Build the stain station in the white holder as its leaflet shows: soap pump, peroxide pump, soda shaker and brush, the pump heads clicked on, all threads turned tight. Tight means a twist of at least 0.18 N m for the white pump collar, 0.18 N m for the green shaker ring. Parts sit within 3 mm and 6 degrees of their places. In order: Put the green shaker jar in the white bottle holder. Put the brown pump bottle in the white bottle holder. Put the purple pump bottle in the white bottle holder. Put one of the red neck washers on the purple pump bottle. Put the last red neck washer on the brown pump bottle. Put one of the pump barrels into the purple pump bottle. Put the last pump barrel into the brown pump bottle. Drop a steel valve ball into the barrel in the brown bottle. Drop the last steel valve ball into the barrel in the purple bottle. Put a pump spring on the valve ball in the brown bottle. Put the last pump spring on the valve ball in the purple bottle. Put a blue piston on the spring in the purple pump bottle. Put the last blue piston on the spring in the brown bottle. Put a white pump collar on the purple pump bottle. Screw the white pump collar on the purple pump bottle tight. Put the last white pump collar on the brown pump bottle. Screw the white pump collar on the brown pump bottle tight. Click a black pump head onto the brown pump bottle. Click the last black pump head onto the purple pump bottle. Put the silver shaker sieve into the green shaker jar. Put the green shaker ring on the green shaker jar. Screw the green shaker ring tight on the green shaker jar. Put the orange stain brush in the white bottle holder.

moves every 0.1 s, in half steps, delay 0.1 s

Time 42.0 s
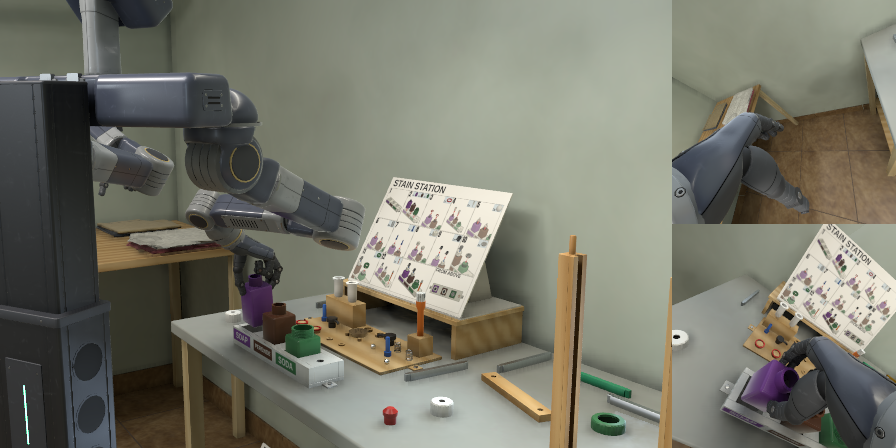C509 R455603658503599513583490555051t515513624i523579626m506579625r490543556l478542551e502558605 L356557736500600500456500410096t515512623i521394624m504394625r487393622l472396602e393539670

R500500498
hold
R500500498
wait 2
R502504498502500502500
R502508498504500501500
R500510498
R500510498
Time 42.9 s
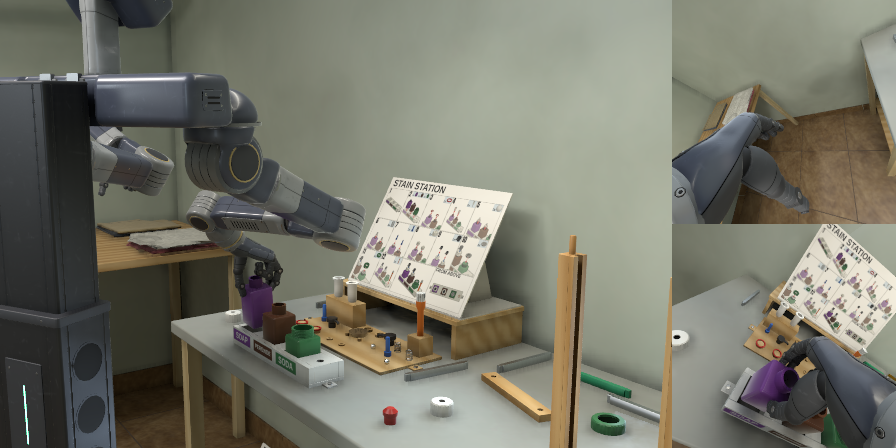C509 R455605659502599515583490555051t515513624i523579626m506579625r490543556l478542551e502559604 L356557736500600500456500410096t515512623i521394624m504394625r487393622l472396602e393539670

R499506492
R498502488
R499504494496500503500
R503510504492500503500
R503518510486500502500
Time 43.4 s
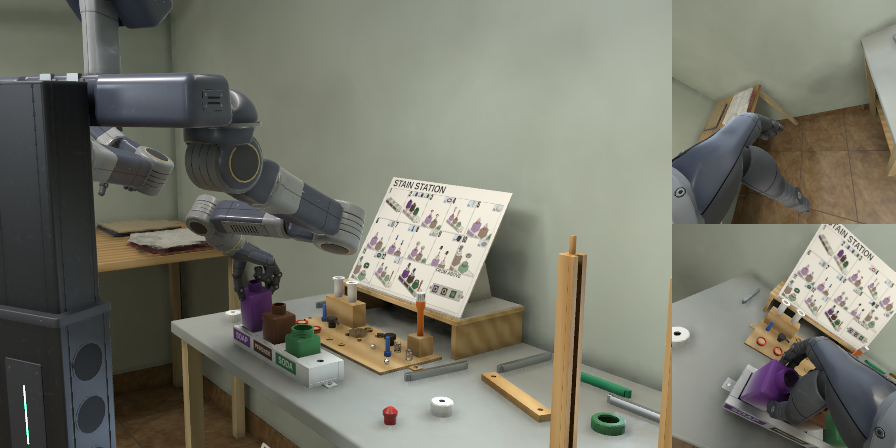C509 R455607658502599514583491555051t515513624i523579626m506579625r490543556l478542551e502560603 L356557736500600500456500410096t515512623i521394624m504394625r487393622l472396602e393539670

R502522514484500502500e492494513
R502526514486500504500
R501526510490500503500
R501520504
R502512500
